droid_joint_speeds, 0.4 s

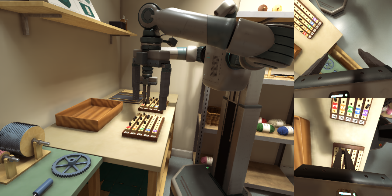R joints 89 28 -99 115 86 -82 20, 517 -78 904, 0 0 -100, -92 38 0, 11. L joints 98 62 -85 92 -86 101 -119, 603 460 1065, 0 0 -100, -50 87 0, 128. Torso joints 707. Base. Camera 708 1022 1229, -17 -95 -26, -99 16 5

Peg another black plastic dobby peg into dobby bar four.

[-0.05, -0.56, 0.02, -0.42, 0.01, 0.00, 0.14, 0.95, -0.01, 0.00, 0.00, 0.01, 0.00, -0.01, 0.00, 0.00, 0.005, 0.000, 0.000, 0.000]
